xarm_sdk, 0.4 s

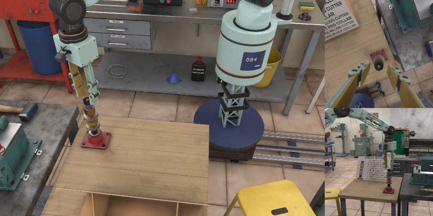R 522 -853 264, 0 0 -100, -74 -68 0, 60. Base. Camera 1429 -724 994, -73 13 -68, 17 99 0
arm.set_servo_cartesian([522.3, -853.3, 263.5, 180.0, 0.0, -47.4])
arm.set_gripper_position(290)
base.move(0.0, 0.0, 0.0)

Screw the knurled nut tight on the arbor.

arm.set_servo_cartesian([502.5, -819.9, 335.0, 180.0, 0.0, -47.4])
base.move(0.0, -0.1, 0.0)
